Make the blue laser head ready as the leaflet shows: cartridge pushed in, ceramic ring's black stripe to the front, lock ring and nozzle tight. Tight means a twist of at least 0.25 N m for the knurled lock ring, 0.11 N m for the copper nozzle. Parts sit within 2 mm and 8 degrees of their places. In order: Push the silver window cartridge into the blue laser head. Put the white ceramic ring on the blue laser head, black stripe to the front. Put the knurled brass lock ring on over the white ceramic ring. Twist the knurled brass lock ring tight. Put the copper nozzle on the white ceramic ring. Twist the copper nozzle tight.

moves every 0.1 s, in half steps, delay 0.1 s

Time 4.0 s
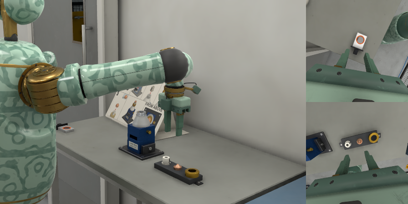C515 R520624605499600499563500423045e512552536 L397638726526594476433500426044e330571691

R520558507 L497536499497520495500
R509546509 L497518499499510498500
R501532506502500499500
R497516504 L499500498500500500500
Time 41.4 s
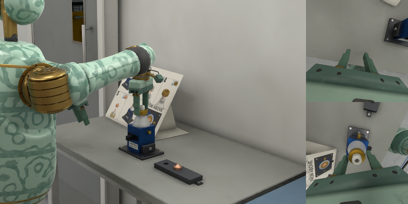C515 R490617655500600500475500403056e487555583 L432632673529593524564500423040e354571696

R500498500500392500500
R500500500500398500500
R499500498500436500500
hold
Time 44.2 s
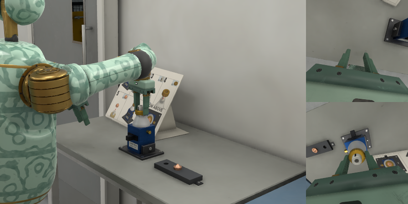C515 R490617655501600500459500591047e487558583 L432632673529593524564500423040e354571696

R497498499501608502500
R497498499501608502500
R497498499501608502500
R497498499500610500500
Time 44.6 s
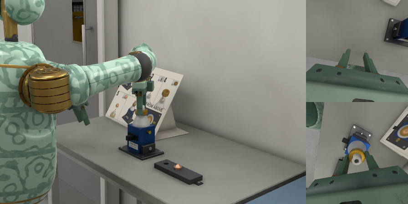C515 R490617655500600500541500591047e488560583 L432632673529593524564500423040e354571696

R497498499500610500500
R497498499500610500500
R498498501501608502500
R498498501503608501500e504518498
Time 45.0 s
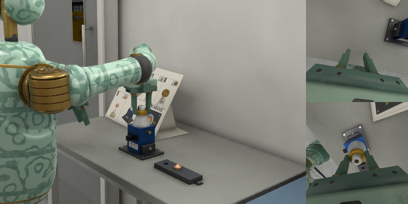C515 R490617655500600499595500531047e488562583 L432632673529593524564500423040e354571696

R498498501500602500500
R498498501500568500500
R498498501502530499515
R498498501502510499509
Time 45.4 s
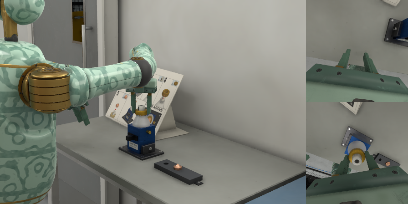C515 R490617655500600499598500479055e488564583 L432632673529593524564500423040e354571696

hold
hold
R501498497501492502500
R499498498500452500500
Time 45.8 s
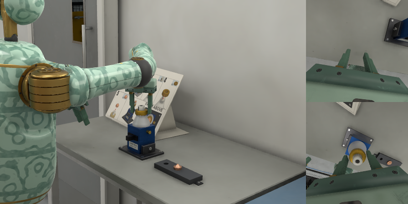C515 R490617655500600500598500480056e488564583 L432632673529593524564500423040e354571696

R500500500500412500500
R500500500500394500500
R500498500500390500500
R499498498500390500500
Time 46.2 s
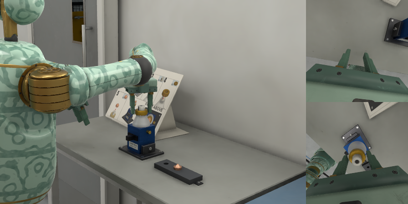C515 R490617655500600500586500552056e488561583 L432632673529593524564500423040e354571696

R499500498500392500500
R499498498500392500500
R500498500502390499500
R500500500502392499500
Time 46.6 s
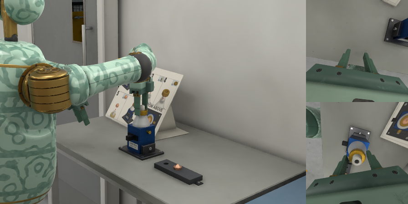C515 R490617655500600500518500598056e487559583 L432632673529593524564500423040e354571696

R499498498500392500500
R499498498500390500500
R500498500500392500500
R499500498500392500500
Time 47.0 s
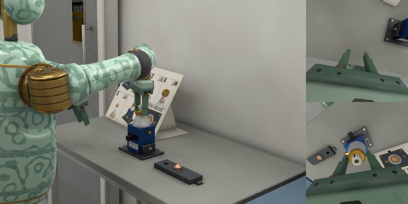C515 R490617655500600500440500580056e487557583 L432632673529593524564500423040e354571696

R499500498502390499500
R500498500502390499500
R500498500500398500500
R499500498500432500500
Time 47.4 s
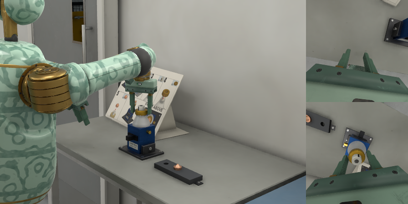C515 R490617655500600500401500511056e487556583 L432632673529593524564500423040e354571696

R497500499500470500500
R500498500500490500500
hold
hold
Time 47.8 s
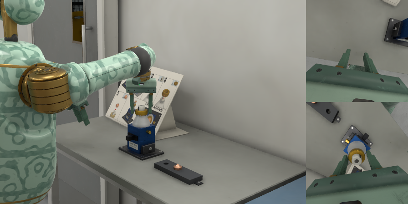C515 R490617655500600500400500496056e487556583 L432632673529593524564500423040e354571696

R499500498500502500482
hold
hold
hold
R497498499500506500500
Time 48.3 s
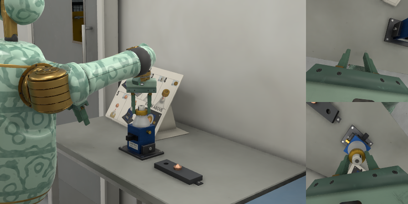C515 R490617655500600500400500497046e487556583 L432632673529593524564500423040e354571696

R497498499500540500500
R497498499500574500500e503514501
R497498499500590500500
R497498499500594500500
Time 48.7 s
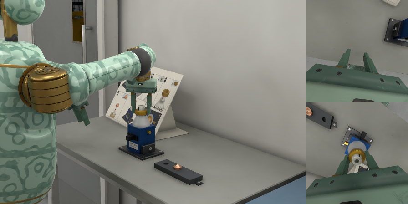C515 R490617655500600500406500534046e487558583 L432632673529593524564500423040e354571696

R497498499500594500500
R497498499500592500500
R497498499500592500500
R497498499500592500500
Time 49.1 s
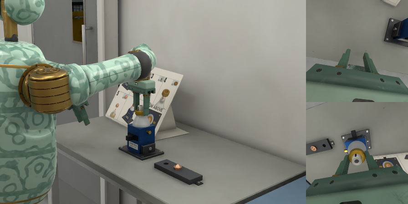C515 R490617655500600500452501588046e487559583 L432632673529593524564500423040e354571696

R497498499501592502500
R497498499501594502500
R497498499500594500500
R497498499500592500500
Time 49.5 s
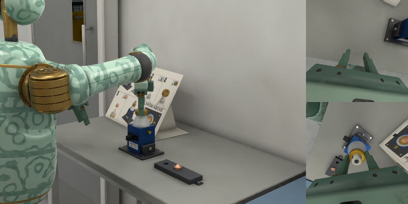C515 R490617655500600500521500598046e487560583 L432632673529593524564500423040e354571696

R497498499500586500500
R497498499500578500500
R497498499500564500500
R497498499500552500500
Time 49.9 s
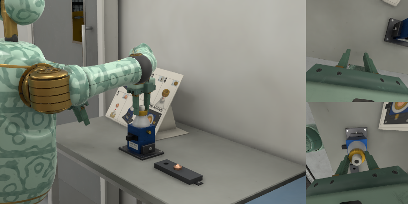C515 R490617655500600499574500567046e488561583 L432632673529593524564500423040e354571696

R497498499500540500500
R497498499500530500500
hold
R497498499502506499500
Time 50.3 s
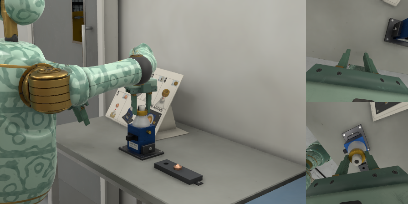C515 R490617655500600499589500545046e488562583 L432632673529593524564500423040e354571696

hold
hold
R499498498500500500500
hold
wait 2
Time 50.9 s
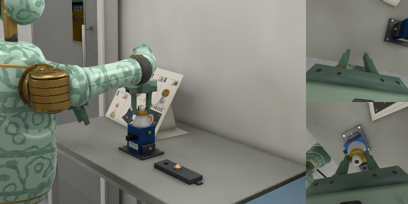C515 R490617655500600500589500545046e488562583 L432632673529593524564500423040e354571696

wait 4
R499498498500500500515
R499498498500500500510
hold
hold
hold
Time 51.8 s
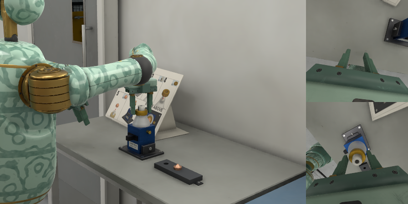C515 R490617655500600500589500545056e488562583 L432632673529593524564500423040e354571696

R500488500
R499468498
R502454495500490500500
R509450486500474500500
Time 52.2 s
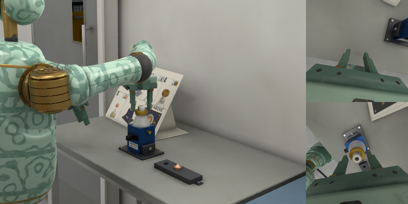C515 R490611655500600500588500547056e488558582 L432632673529593524564500423040e354571696

R521460464500458500500
R539476438500446500485
R550492421500438500500
R553506417500436500500
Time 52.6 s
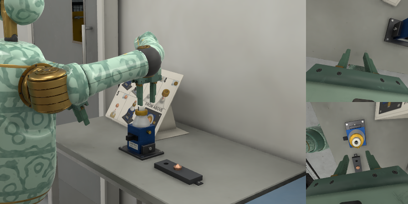C515 R498606643500600500563499577041e498553570 L432632673529593524564500423040e354571696

R551518418498436501500
R551528418498436501500
R550536421500436500500
R548542424500436500500
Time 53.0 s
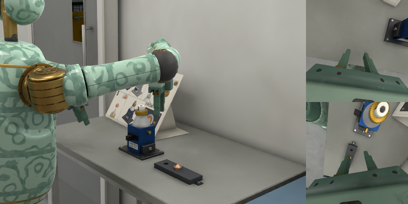C515 R509612625500600501519499598041e508555552 L432632673529593524564500423040e354571696

R545548428497436499500
R543556432497438499500
R537564439500438500500
R532572449500438500500
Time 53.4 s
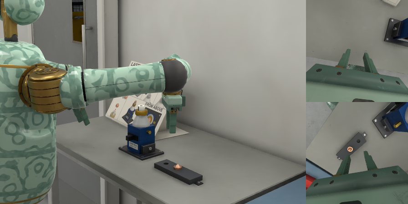C515 R519624610500600500471500596041e512559539 L432632673529593524564500423040e354571696

R523572463500446500500
R514564476500454500500
R509552486500468500500
R503540494502484499500
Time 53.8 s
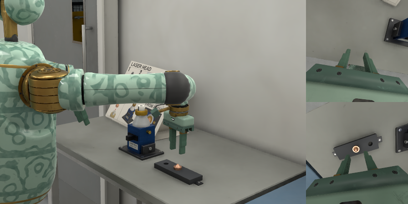C515 R522639604499600500440500580041e513566535 L432632673529593524564500423040e354571696

R501524497502494499500
hold
R498500501
hold
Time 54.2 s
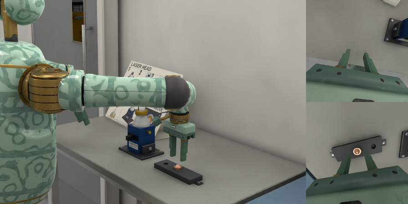C515 R523642604500600500438499578041e513568535 L432632673529593524564500423040e354571696

hold
R500508500
R500520500
R499530498
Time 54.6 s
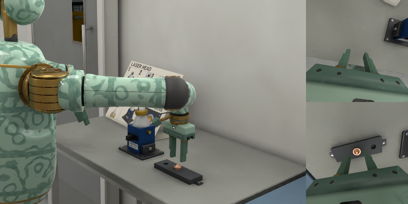C515 R523644604500600500438499578041e513569535 L432632673529593524564500423040e354571696

R501534497
R502528499
R500522500
R500512500
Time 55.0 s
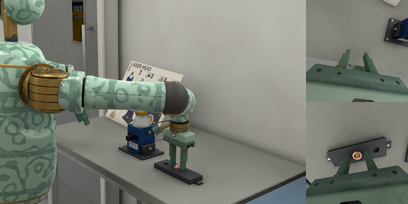C515 R523651604500600500438499578041e512572536 L432632673529593524564500423040e354571696

R499504498
hold
R499500498500500500478
hold
hold
